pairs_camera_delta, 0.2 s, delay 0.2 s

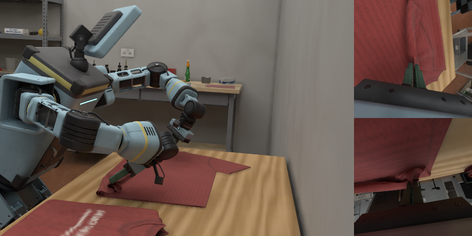R -206 199 1483, -81 54 23, -17 15 -97, 4. L -39 132 1955, -55 80 22, -60 -57 56, 4. Base. Camera 492, 5 -99 -16

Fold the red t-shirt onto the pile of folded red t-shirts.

R: position x=-15 y=-1 z=+2 rotation rx=+0.7 ry=-0.5 rz=+3.2 grip=+1 | L: position x=-6 y=+2 z=+1 rotation rx=+0.2 ry=-0.2 rz=+1.2 grip=+1 | base forward=+0 left=+0 turn_left=+0.0
